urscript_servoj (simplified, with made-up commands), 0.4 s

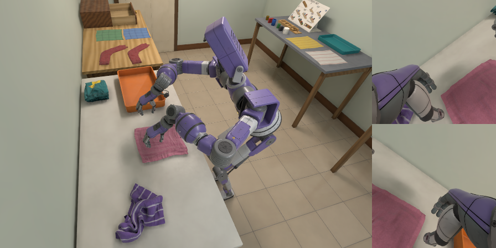R joints 107 41 -68 111 49 -89 63, 568 -116 147, 0 0 -100, 100 0 0, 47, tips 15 15 124, 21 78 125, 4 78 125, -13 78 122. L joints 119 43 -84 112 55 -81 70, 566 112 146, 0 0 -100, -100 0 0, 48, tips 14 -16 125, 21 -78 125, 4 -78 126, -12 -79 122. Torso joints 344. Base. Camera 661 859 1034, -23 -66 -71, -96 28 5
right: servoj([1.8599, 0.7118, -1.1801, 1.9392, 0.8594, -1.5556, 1.0980])
right: rq_move(129)
right: set_thumb([0.015, 0.015, 0.124])
right: set_index([0.021, 0.078, 0.125])
right: set_middle([0.004, 0.078, 0.125])
right: set_ring([-0.013, 0.078, 0.122])
left: servoj([2.0794, 0.7487, -1.4594, 1.9465, 0.9558, -1.4143, 1.2176])
left: rq_move(128)
left: set_thumb([0.014, -0.016, 0.125])
left: set_index([0.021, -0.078, 0.125])
left: set_middle([0.004, -0.078, 0.126])
left: set_ring([-0.012, -0.079, 0.122])
set_torso([0.344])
set_base([0.000, 0.000, 0.0000])

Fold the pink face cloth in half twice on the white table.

right: servoj([1.7853, 0.7324, -1.2083, 2.0206, 0.7922, -1.5303, 1.1431])
left: servoj([2.0113, 0.7676, -1.4875, 2.0442, 0.8647, -1.4360, 1.3283])
left: set_thumb([0.015, -0.015, 0.125])
left: set_index([0.021, -0.079, 0.126])
left: set_ring([-0.012, -0.078, 0.122])
